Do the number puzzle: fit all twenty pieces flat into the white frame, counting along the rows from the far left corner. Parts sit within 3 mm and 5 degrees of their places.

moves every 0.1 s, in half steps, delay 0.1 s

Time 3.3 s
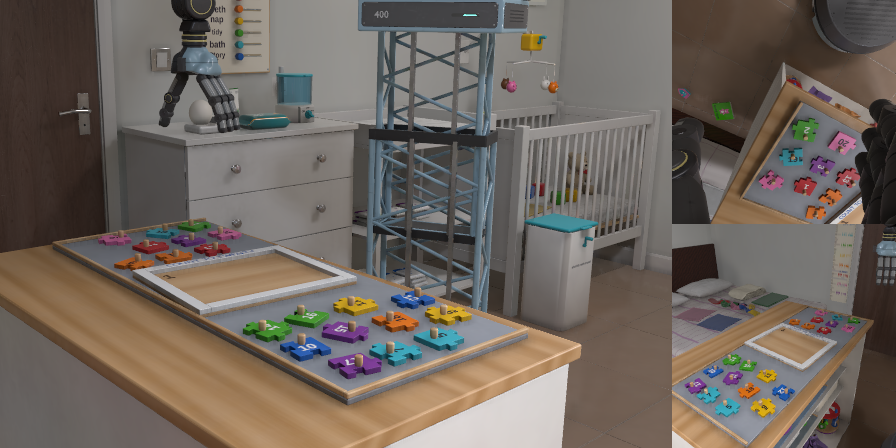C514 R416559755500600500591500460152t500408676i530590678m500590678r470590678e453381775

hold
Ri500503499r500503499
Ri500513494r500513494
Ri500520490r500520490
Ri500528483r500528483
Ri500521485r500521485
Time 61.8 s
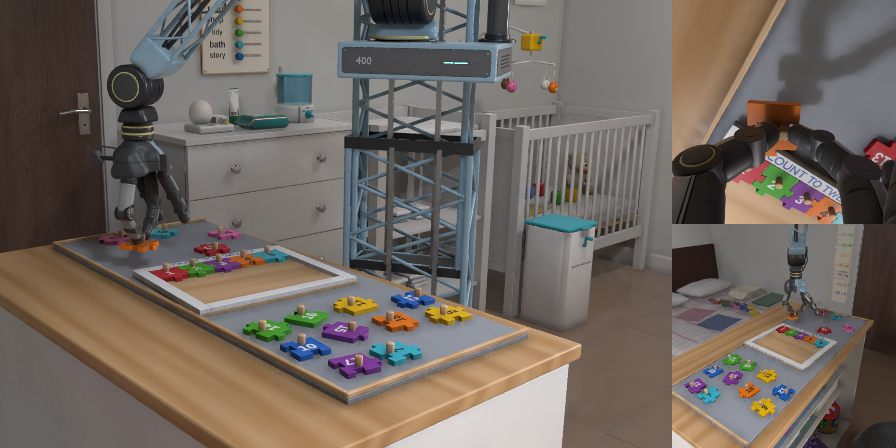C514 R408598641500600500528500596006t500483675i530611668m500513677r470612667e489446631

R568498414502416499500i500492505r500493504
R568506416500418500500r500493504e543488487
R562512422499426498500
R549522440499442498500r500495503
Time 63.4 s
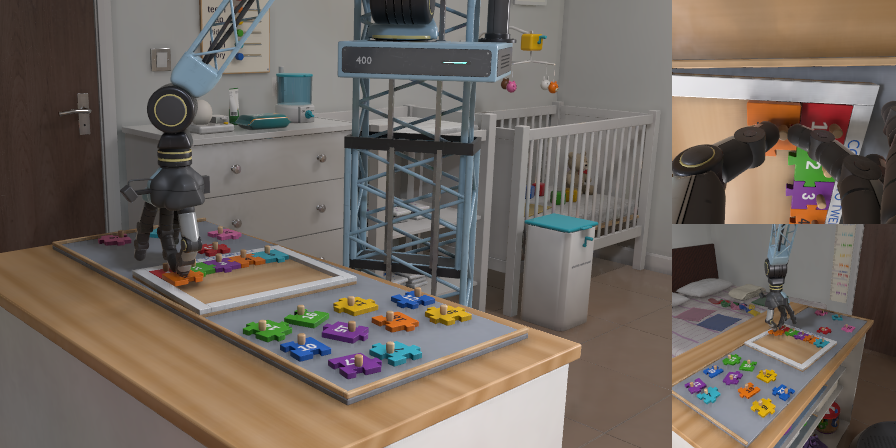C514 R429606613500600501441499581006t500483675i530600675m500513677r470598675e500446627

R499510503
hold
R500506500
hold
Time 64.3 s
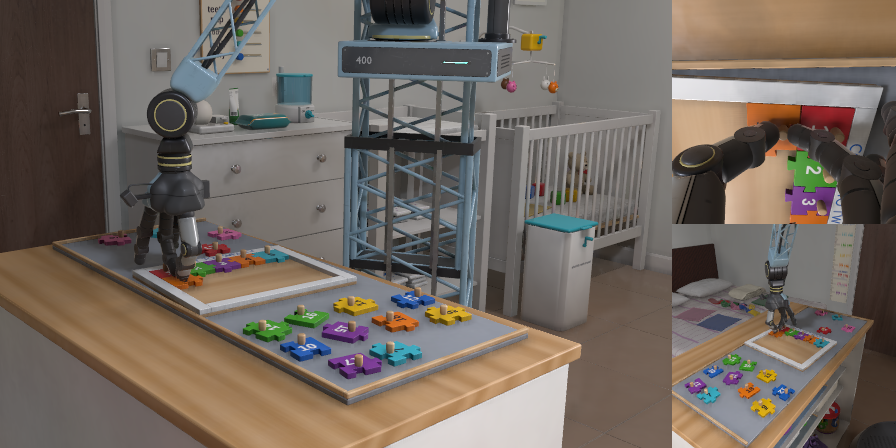C514 R429608613500600501441499581006t500483675i530600675m500513677r470598675e499448627

R500500500t500499500m500501500
hold
R500498500t500499500m500501500
R500496500t500498500
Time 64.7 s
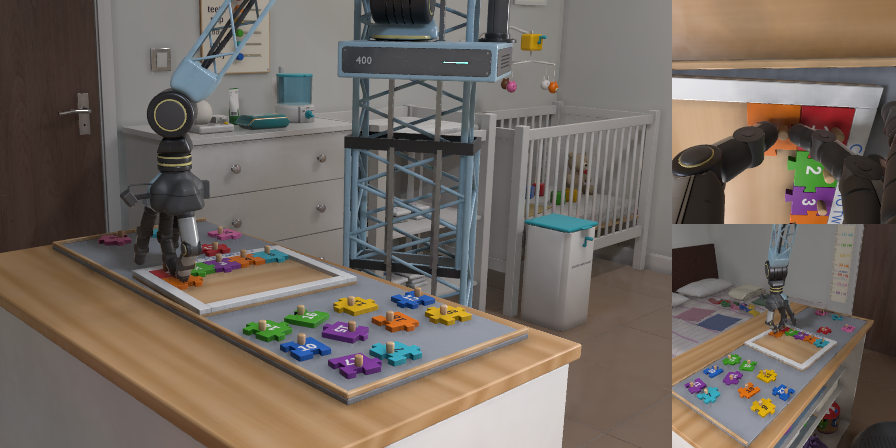C514 R429608613500600501441499581010t500482675i530600675m500515678r470598675e499448627

R500486500t500495500i500502499m500505500r500502499
R503474498500498500500t500495500i500513492m500506500r500514492
R515458487500492500500i500514491r500515491e526470501
R532450471500484500500i500513491r500512492e541464500
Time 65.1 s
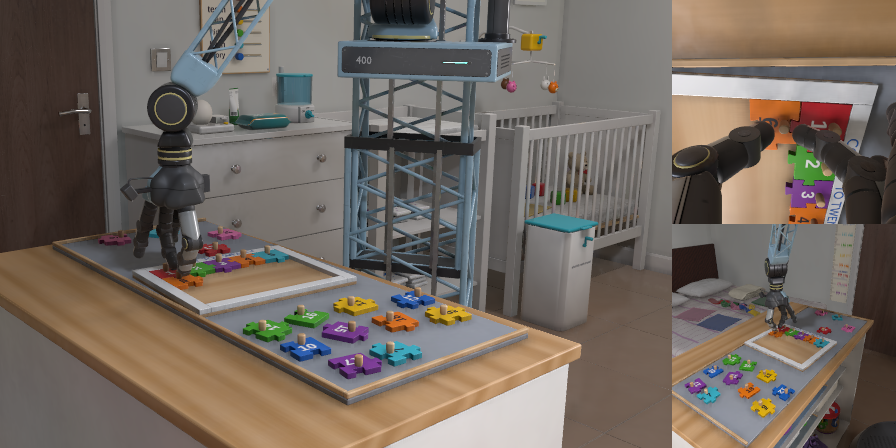C514 R429604613500600501440499580018t500478675i530607671m500520678r470607671e500446627

R556460448500472500500i500511491r500507495e555466497
R577478432500460500500i500511491r500512490e561480491
R592492419500454500500r500512490e567490488
R597498411500450500500i500505496e567498488
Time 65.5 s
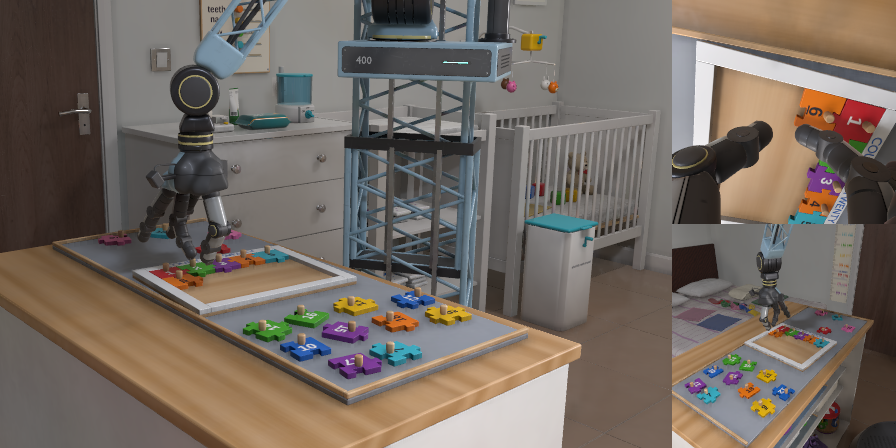C514 R442597601500600500423500564021t500477675i530621660m500521678r470618663e511439626

R601498409500448500500e567502488
R601498409500448500500r500504496e564506487
R601500409499450498500e560510489
R601502409499450498500e556516489
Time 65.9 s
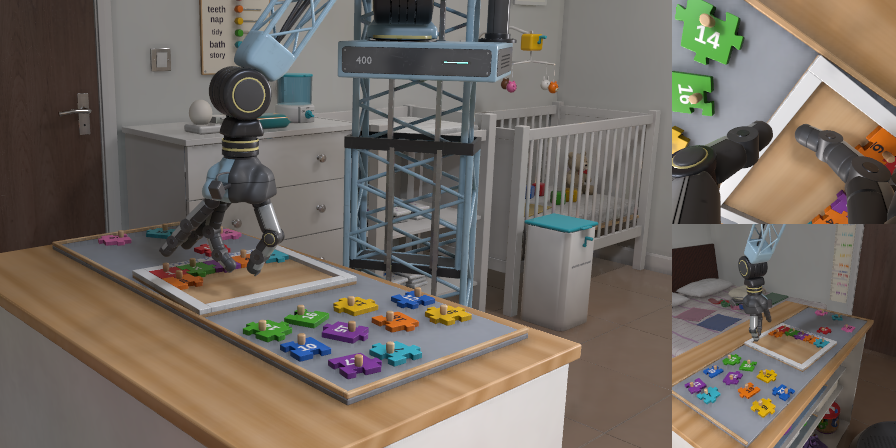C514 R463597582499600501405499532021t500477676i530625657m500521678r470622660e525439624

R601500409500450500500r500505496e552516491
R600498408500450500500e551518492
R601498409499450498500r500503497e548522491
R601500409499448498500
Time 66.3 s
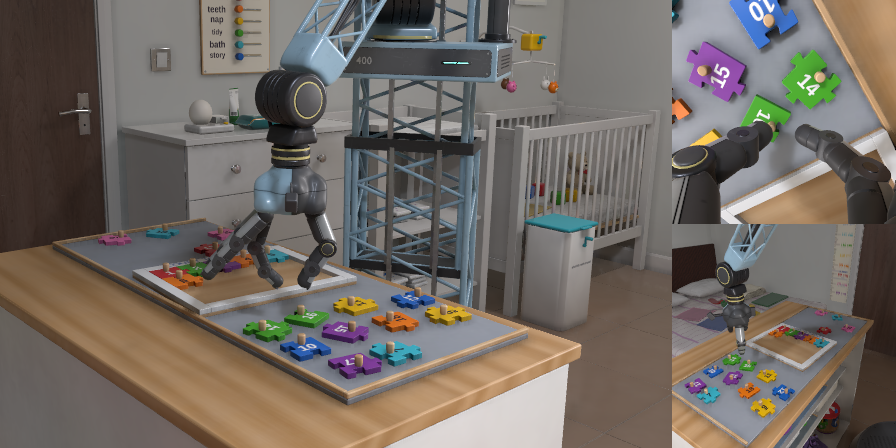C514 R484597563500600501400500495021t500477676i530625657m500521678r470625657e537443622

R599500410498448501500
R599502410498450501500
R596504414499452498500
R587510422499456498500
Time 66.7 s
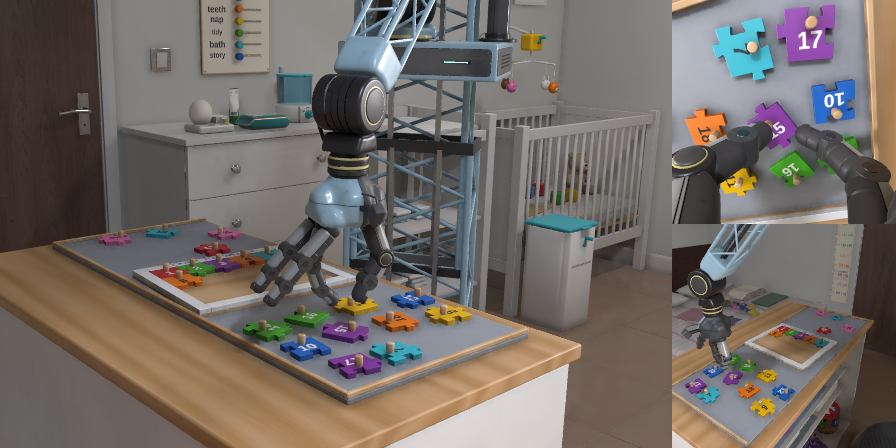C514 R506597544499600501409500458021t500477676i530625657m500521678r470625657e546450620

R567518440499466498500
R547524458499478498500
R522524478497488499500
R505518493
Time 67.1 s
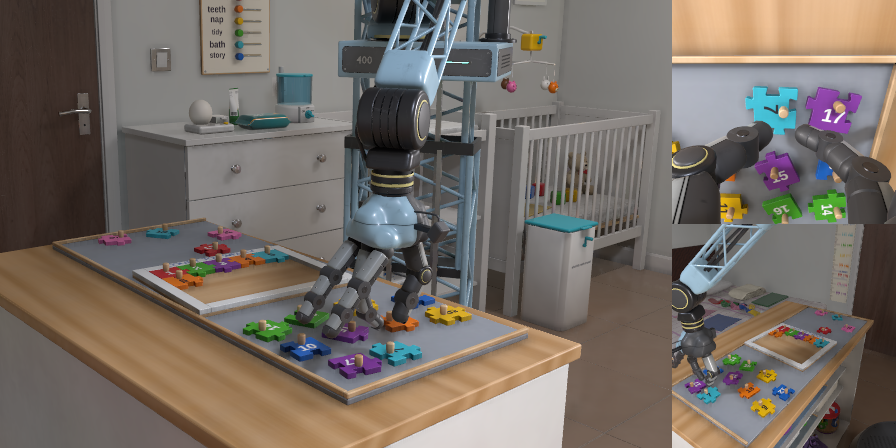C514 R519601532500600501421501439021t500477676i530625657m500521678r470625657e550460618

R500508500
hold
hold
hold
R498512501
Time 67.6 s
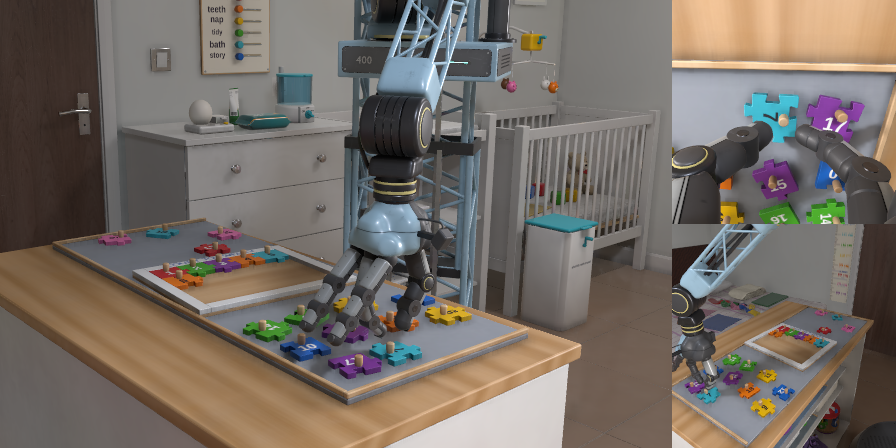C514 R519603532500600500421500438021t500477676i530625657m500521678r470625657e549462617

R498524501
R498530501
R500526500t500501500m500499500e505524497
R500518500t500504500m500496500
